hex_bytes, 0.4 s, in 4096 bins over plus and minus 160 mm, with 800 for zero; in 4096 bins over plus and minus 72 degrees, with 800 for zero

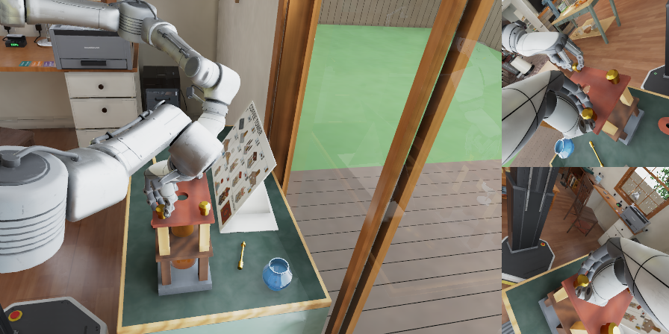R -150 579 648, 0 100 -1, -69 1 73, 18, tips 16 33 134, 26 68 135, 7 67 135, -11 44 63. L -86 579 809, 1 100 0, 29 0 96, 18, tips 16 -34 134, 26 -68 135, 6 -67 135, -11 -45 62. Base. Camera 866, 5 57 82, 100 -9 0

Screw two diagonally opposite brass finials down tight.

7FF7EE80880B801C48F798008008008008008008008008008008137F57F57F78008017FDC47F6C8008008008008008008008008008007F97F4800800800
